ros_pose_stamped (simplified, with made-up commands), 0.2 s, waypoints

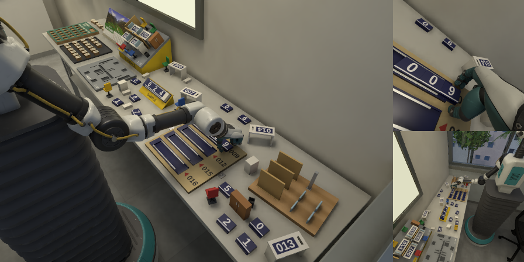R 584 -265 30, 5 0 -100, 100 -1 5, 48, tips 15 14 124, 24 77 125, 6 77 125, -10 41 62, -22 40 56. Base. Camera 66 -755 754, 44 59 -68, 79 -61 -1
pose: {position: {x: 0.5843, y: -0.2646, z: 0.0305}, orientation: {x: 0.710, y: 0.704, z: 0.018, w: 0.015}}
gripper: {position: 0.0482}
thumb: {thumb_x: 0.0147, thumb_y: 0.0136, thumb_z: 0.1241}
index: {index_x: 0.0240, index_y: 0.0766, index_z: 0.1254}
middle: {middle_x: 0.0065, middle_y: 0.0770, middle_z: 0.1254}
ring: {ring_x: -0.0103, ring_y: 0.0412, ring_z: 0.0621}
little: {little_x: -0.0223, little_y: 0.0405, little_z: 0.0556}
base: {forward: 0.0000, left: 0.0000, turn_left: 0.000}

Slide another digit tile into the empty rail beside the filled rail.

pose: {position: {x: 0.5813, y: -0.2713, z: 0.0610}, orientation: {x: 0.710, y: 0.704, z: 0.019, w: 0.016}}
gripper: {position: 0.0465}
thumb: {thumb_x: 0.0147, thumb_y: 0.0157, thumb_z: 0.1240}
index: {index_x: 0.0241, index_y: 0.0765, index_z: 0.1254}
middle: {middle_x: 0.0065, middle_y: 0.0771, middle_z: 0.1254}
ring: {ring_x: -0.0103, ring_y: 0.0408, ring_z: 0.0643}
little: {little_x: -0.0213, little_y: 0.0388, little_z: 0.0584}
base: {forward: -0.0001, left: 0.0002, turn_left: 0.000}
